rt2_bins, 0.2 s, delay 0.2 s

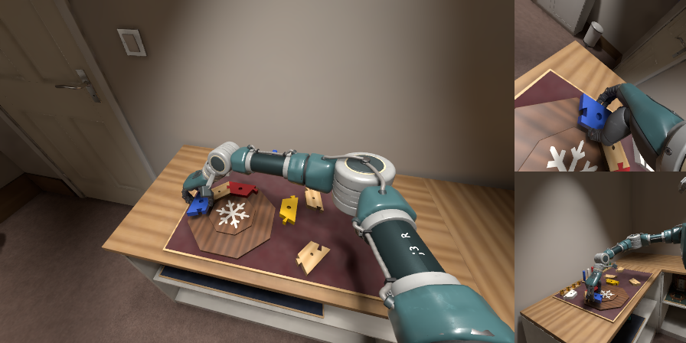R 534 213 70, -1 0 -100, 16 99 0, 48, tips 16 14 124, 24 77 125, 7 77 125, -10 43 56, -22 42 51. Base. Camera 136 3 607, 72 4 -70, 5 -100 0

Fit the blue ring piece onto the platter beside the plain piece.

0 128 126 124 128 128 128 167 128 128 128 128 128 128 128 128 128 128 128 128 128 128 128 128 128 128
